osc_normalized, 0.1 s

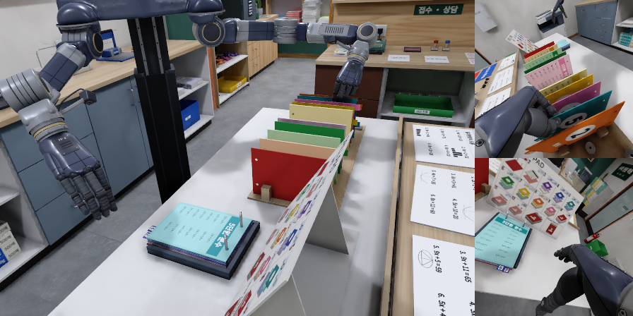R 710 -159 188, 0 0 -100, 81 58 0, 96, tips 15 -12 123, 21 106 124, 4 106 125, -13 107 122, -28 104 102. L 313 597 154, -17 -21 -96, -77 64 0, 0, tips 15 -40 124, 17 -51 125, 7 -43 70, -10 -40 62, -21 -40 56. Base. Camera 1318 5 562, -85 19 -48, 25 97 -6

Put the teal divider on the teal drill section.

[0.000, 0.000, 0.000, 0.000, 0.000, 0.000, -1.00, 0.000, 0.000, 0.000, 0.000, 0.000, 0.000, 0.000, 0.000, 0.000, 0.000, 0.000, 0.000, 0.000, 0.000, 0.000, 0.003, 0.002, 0.094, 0.000, 0.000, 0.000, 1.00, 0.000, 0.000, 0.000, 0.000, 0.000, 0.000, 0.000, 0.000, -0.011, 0.000, 0.000, -0.010, -0.003, 0.005, -0.009, 0.000, 0.000, 0.000]
